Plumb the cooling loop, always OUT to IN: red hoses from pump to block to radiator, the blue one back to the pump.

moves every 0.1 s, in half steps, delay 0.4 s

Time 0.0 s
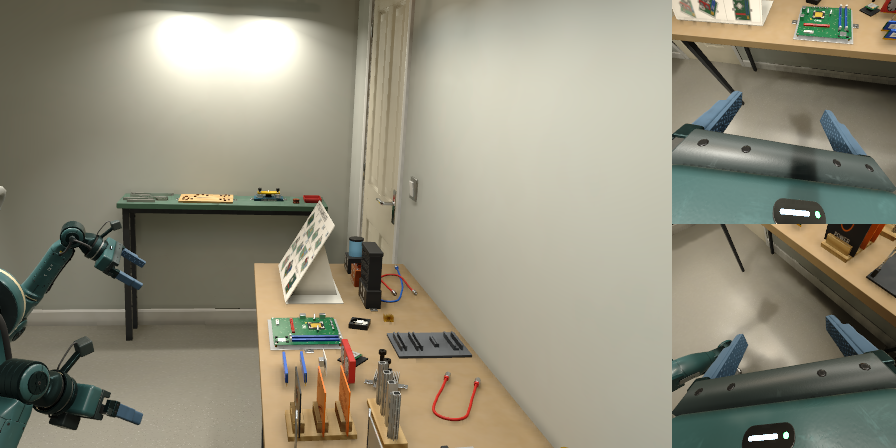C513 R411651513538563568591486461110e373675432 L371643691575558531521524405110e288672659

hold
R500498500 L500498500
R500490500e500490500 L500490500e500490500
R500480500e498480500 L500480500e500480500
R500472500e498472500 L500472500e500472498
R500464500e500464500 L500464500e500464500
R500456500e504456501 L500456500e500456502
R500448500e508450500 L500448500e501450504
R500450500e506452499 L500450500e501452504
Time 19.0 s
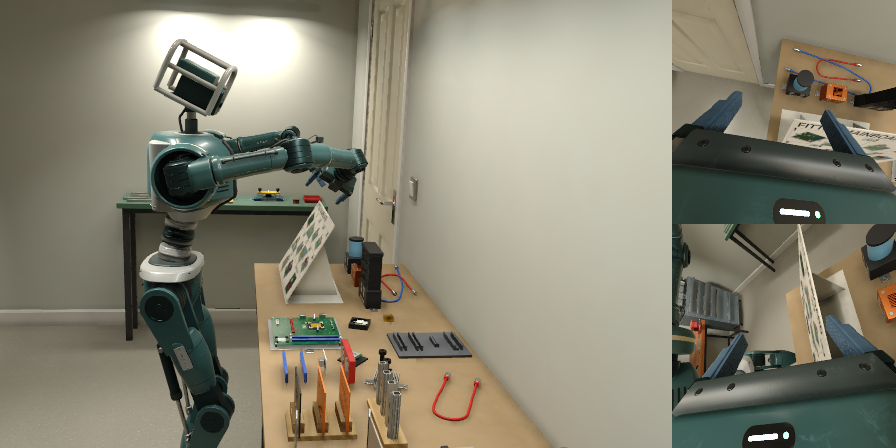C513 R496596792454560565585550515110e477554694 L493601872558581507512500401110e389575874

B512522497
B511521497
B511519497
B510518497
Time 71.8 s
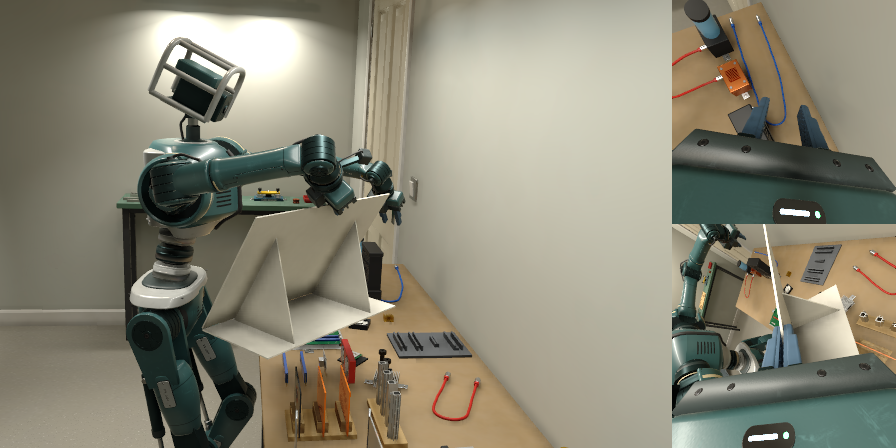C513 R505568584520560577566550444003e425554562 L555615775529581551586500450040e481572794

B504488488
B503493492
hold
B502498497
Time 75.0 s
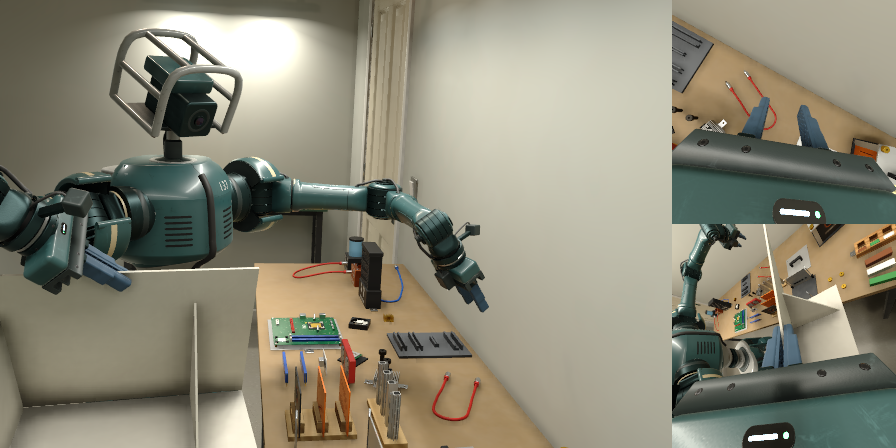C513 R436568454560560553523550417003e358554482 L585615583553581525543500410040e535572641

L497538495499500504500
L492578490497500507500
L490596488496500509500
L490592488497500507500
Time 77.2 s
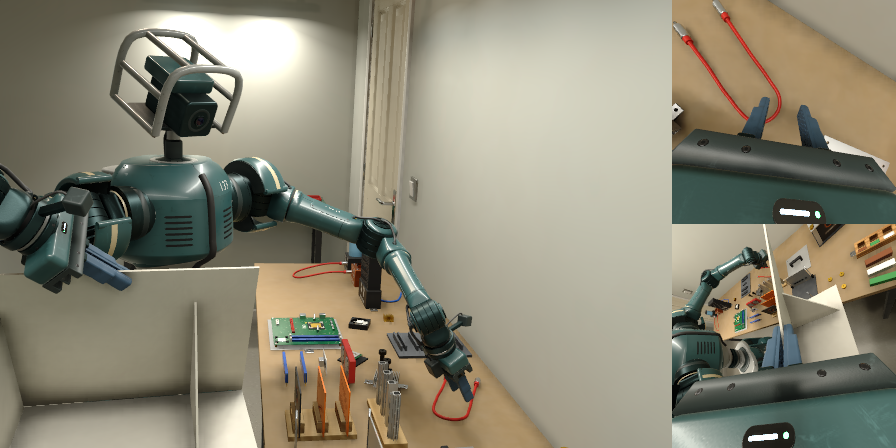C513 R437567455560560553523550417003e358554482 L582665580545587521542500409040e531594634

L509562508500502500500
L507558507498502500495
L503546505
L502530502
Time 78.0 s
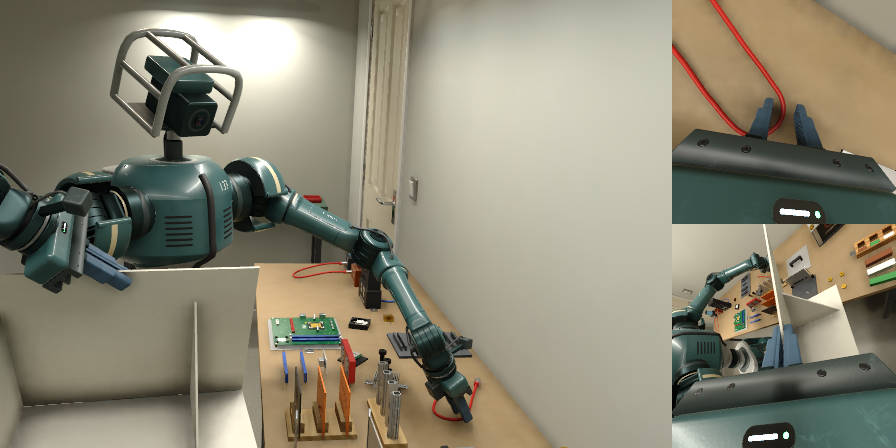C513 R437567455560560553523550417003e358554482 L584680581546587520541500409030e529601631

hold
L500504500500500502495
hold
L500504502500500500495
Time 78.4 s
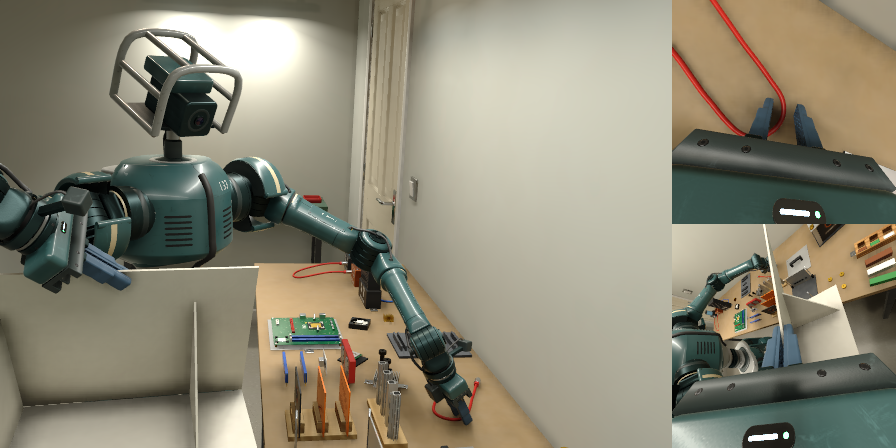C513 R437567455560560553523550417003e358554482 L584681581546587520541500409029e528601631

hold
L500504502500500500495
hold
L502504500500500500497
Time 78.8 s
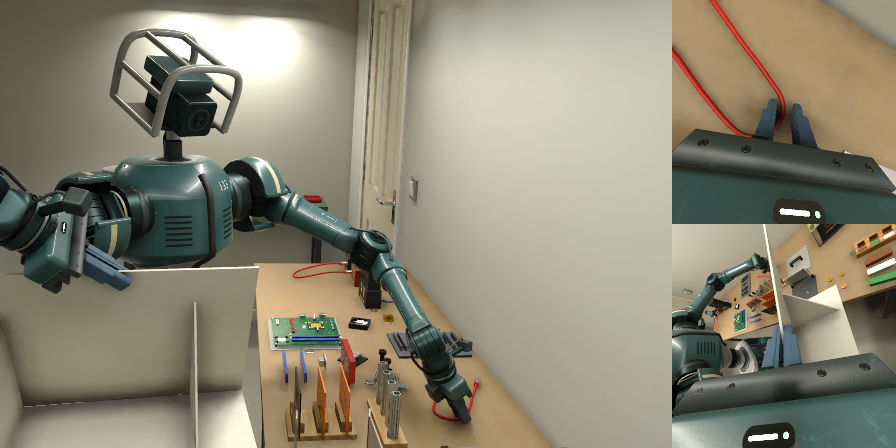C513 R437567455560560553523550417003e358554482 L584681581546587520541500409017e528601630

hold
L502504500500500500497
hold
hold
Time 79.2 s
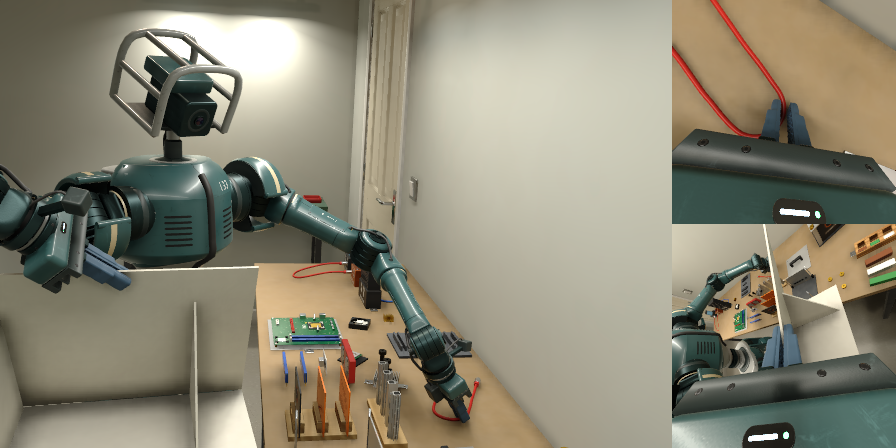C513 R437567455560560553523550417003e358554482 L584681581546587520541500409008e528601631

hold
L502468502e512474510
L503430505500502500505e519458528
L506406511500508500500e520452546
L508400520500516500500e517450560
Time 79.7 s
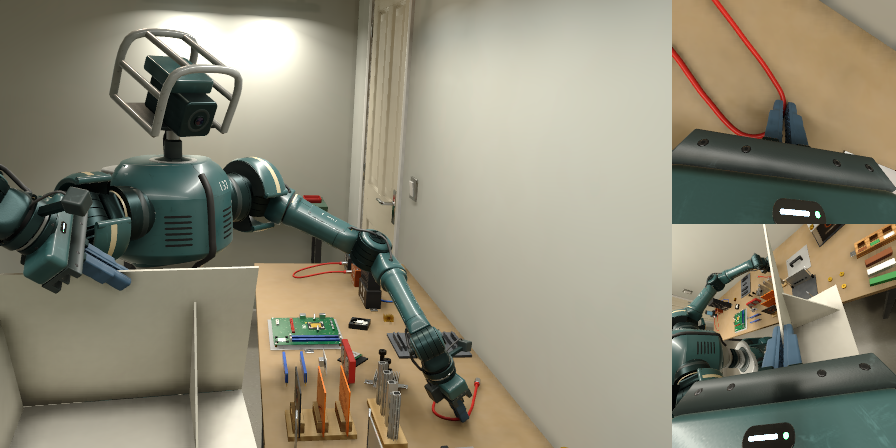C513 R437567455560560553523550417003e358554482 L584681581546586520541500409006e528602630

L513398529502524498500e513448570
L514400535502530498500e508448577
L515402537500532498500e501450582
L515404539500532498500e496454577
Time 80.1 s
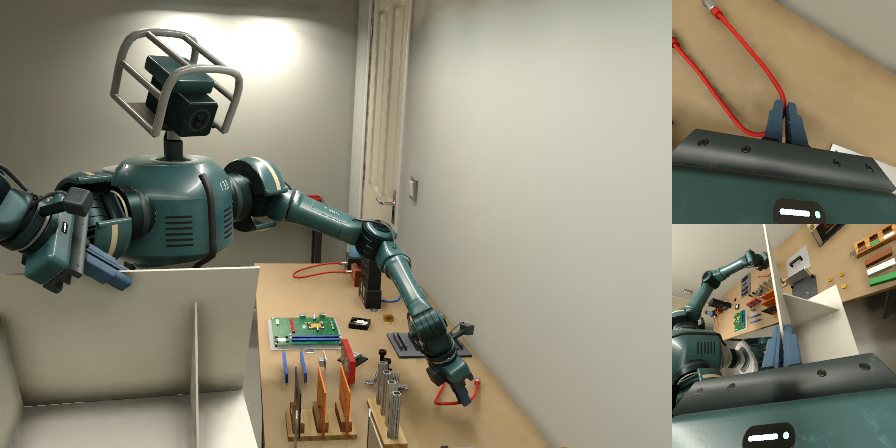C513 R437567455560560553523550417003e358554482 L584669582547586519538499408006e531594636

L515408539501532496500e491456571
L513420539501530496500e485468566
L515424539500530498500e482474562
L515426539498530498500e478476563
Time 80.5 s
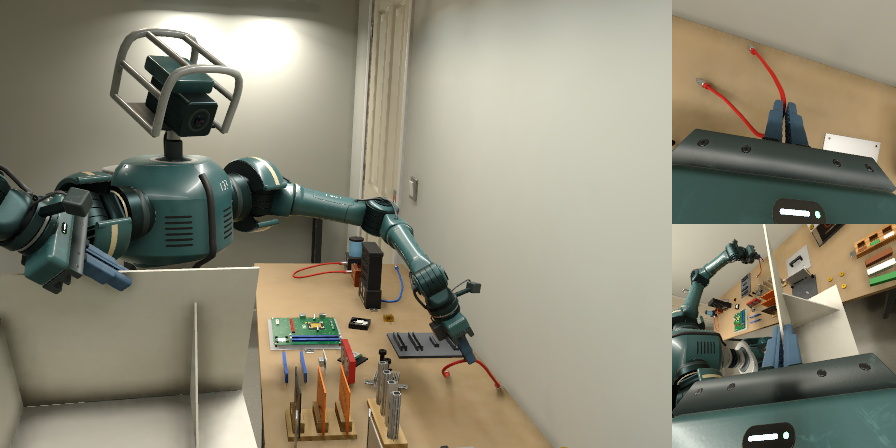C513 R437568455560560553523550417003e358554482 L587647589551586509518500402006e533583652

L513422537498530498500
L512418531500528498500
L510406522500522498500
L506396513500514498500
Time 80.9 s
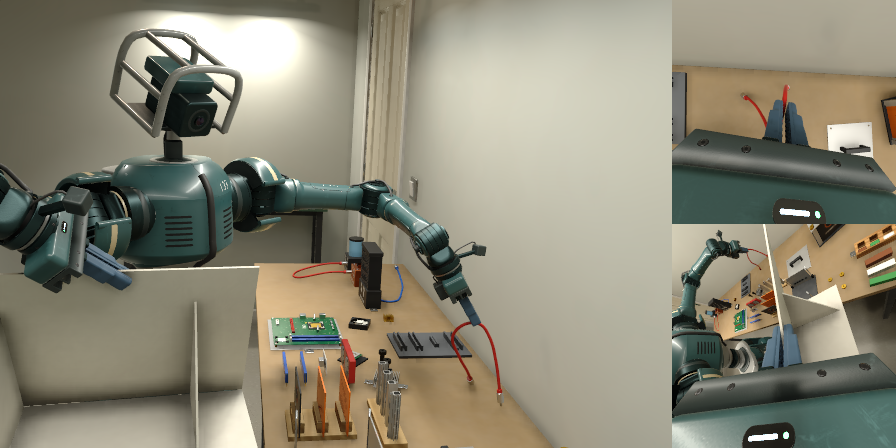C513 R437567455560560553523550417003e358554482 L590628598553585497495500400006e530576667

L503394507500508498500
L502392502500508498500
L500394498500508498500
L500392498500508500500e506464481
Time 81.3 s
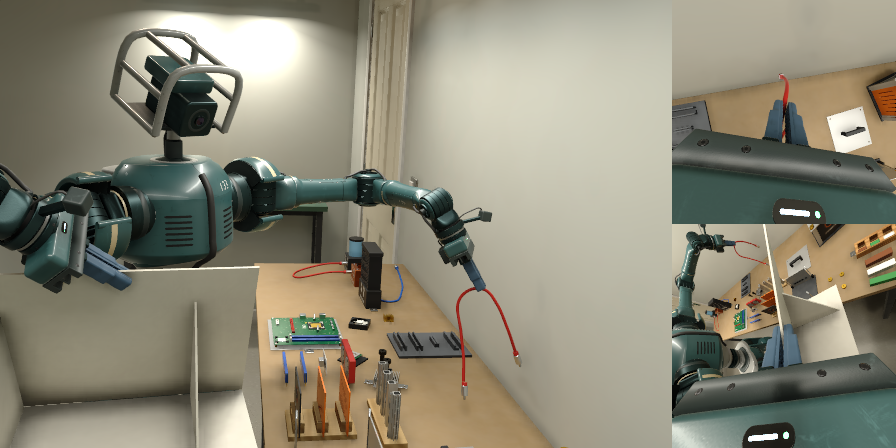C513 R437567455560560553523550417003e358554482 L592610605553584486475500403006e526571677

L500392500500508500500
L500396498500512498500
L499428496498522498500
L499460496498528498500
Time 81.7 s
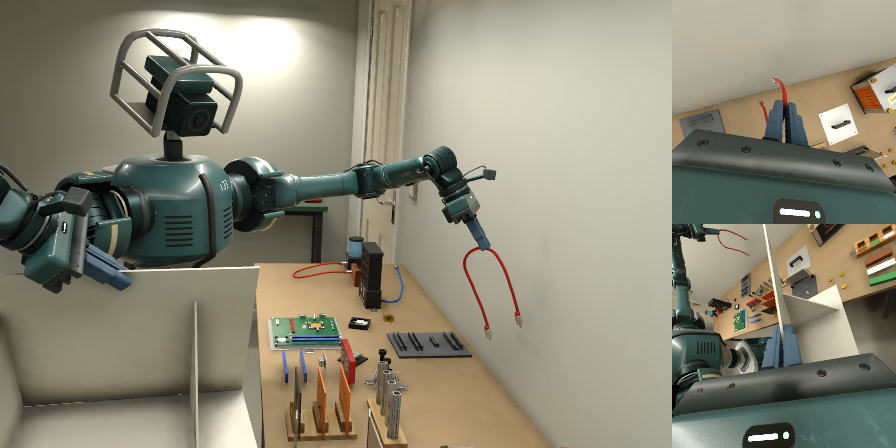C513 R437567455560560553523550417003e358554482 L592586606553583482468500405006e527566675

L498484500498520498500
hold
L500500500
hold
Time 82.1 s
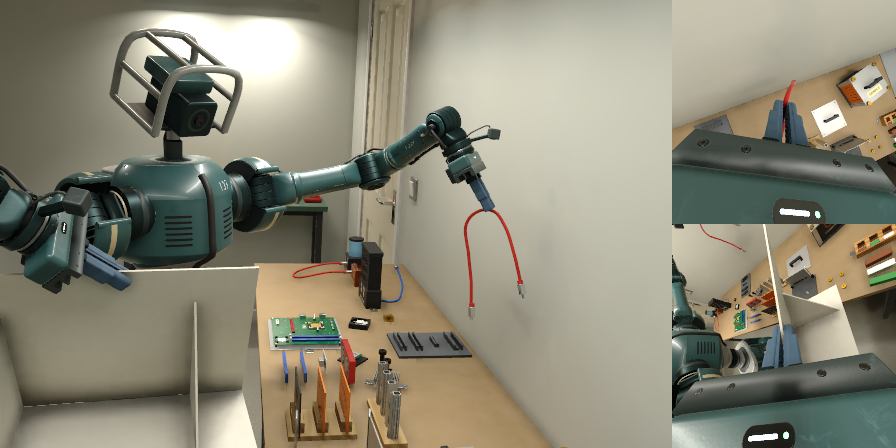C513 R437567454560560553523550417003e358554482 L592566605551583476458500409006e528559671

hold
hold
hold
L500502500
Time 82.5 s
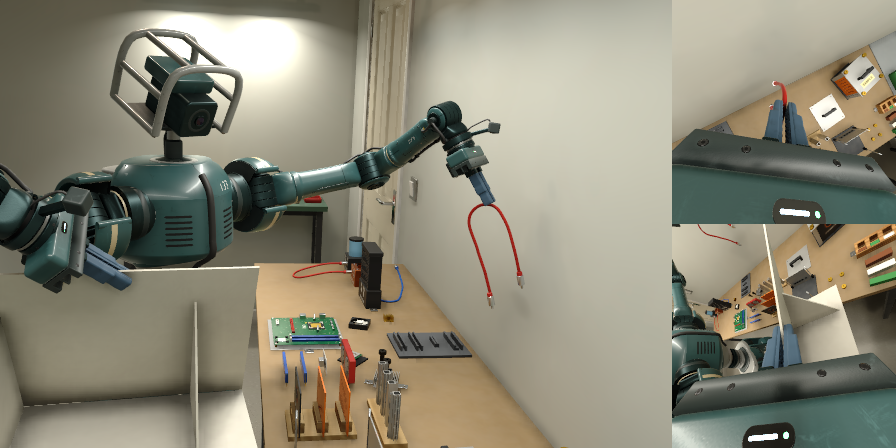C513 R437567455560560553523550417003e358554482 L592564605549582471450500413006e528559672

hold
hold
hold
B499501501
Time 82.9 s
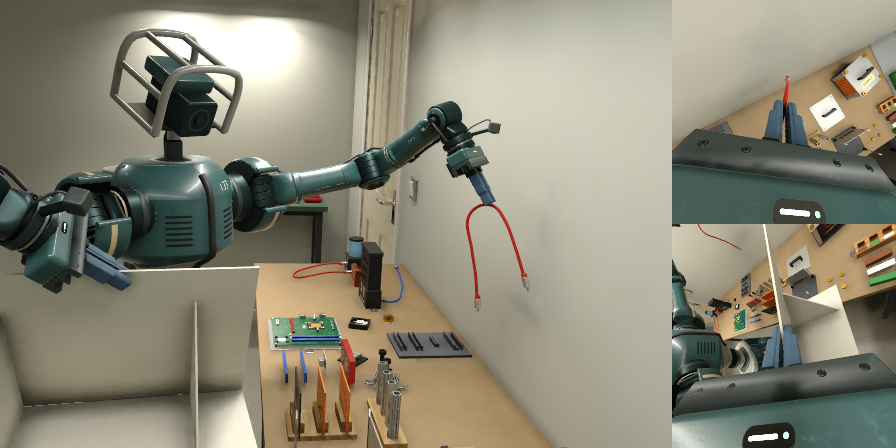C513 R437567455560560553523550417003e358554482 L592564605549582471450500413006e528559672

B495503504
B489507508
B482512514
B475516519
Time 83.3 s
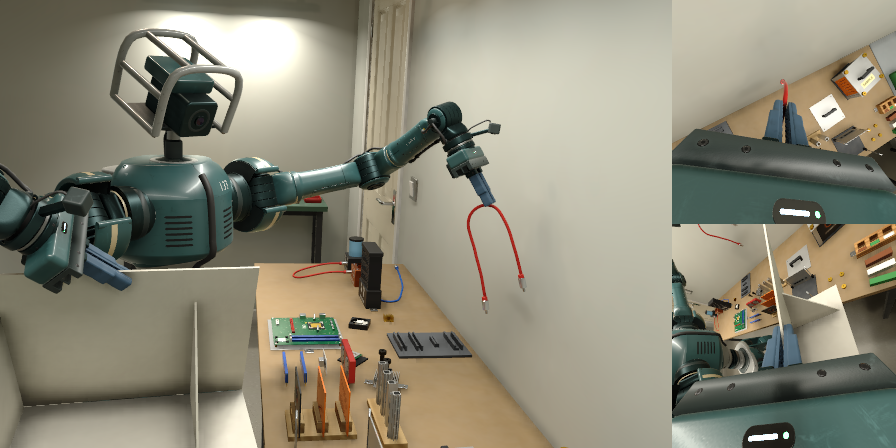C513 R437567455560560553523550417003e358554482 L592564605549582471450500413006e528559672

B469520524
B463524528
B458527532
B453529536
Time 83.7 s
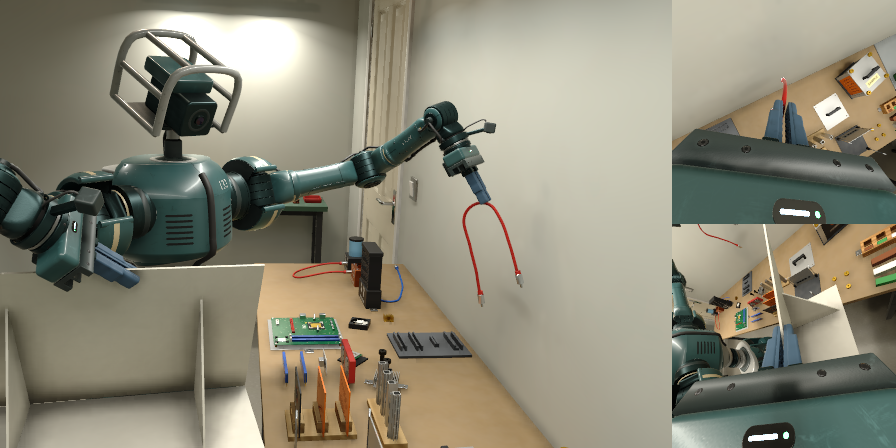C513 R439568460559560554525550417003e360554486 L590564614550582473452500412006e524559679

B449531539
B446533541
B444534543
B443535544
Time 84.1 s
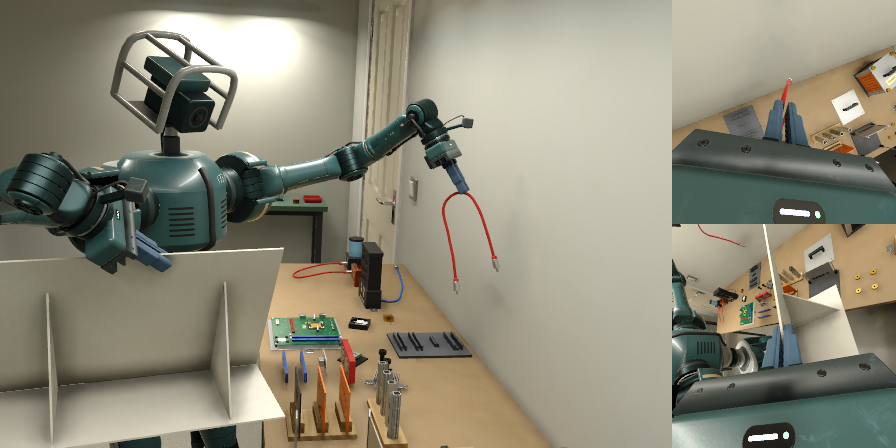C513 R445568480554560559532550420003e364554499 L583564646552582477460500409006e512559706

B442535544
B443535543
B444534542
B447533541
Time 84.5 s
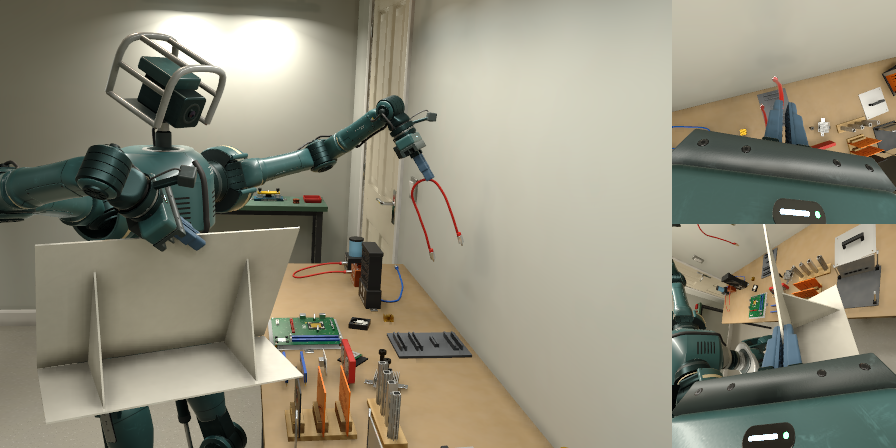C513 R451567511546560565541550424003e368554520 L567564693555582483471500404006e489559743

B450531539
B454529536
B458526532
B464522527
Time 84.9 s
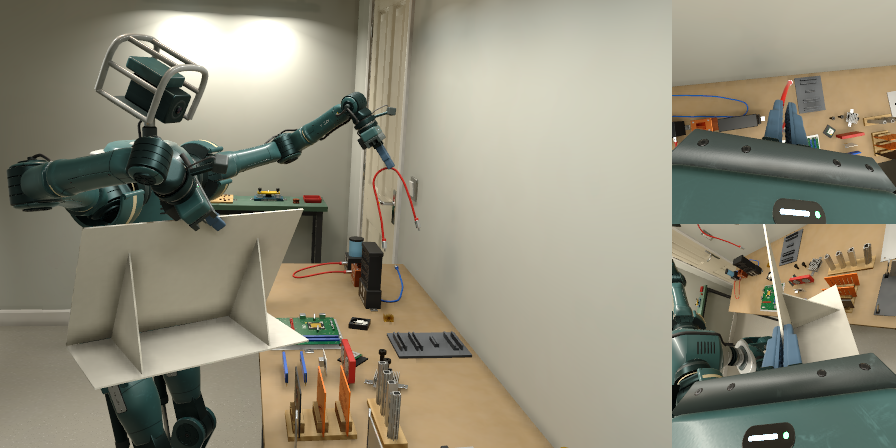C513 R452567545537560571551550430003e369554542 L543564740556582490484499401006e460559780

B469519523
B476515519
B483511514
B490507508
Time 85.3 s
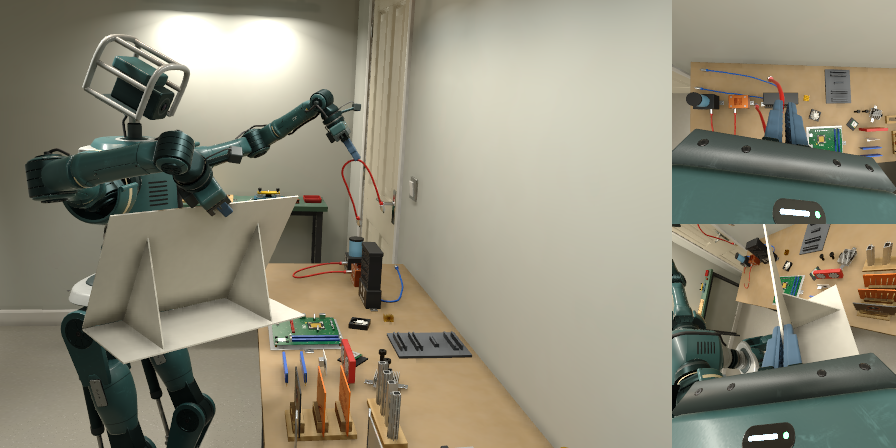C513 R450567573530560574559550436003e368554561 L520564777557582497495499400006e432559807

hold
hold
hold
L488544498500510500500
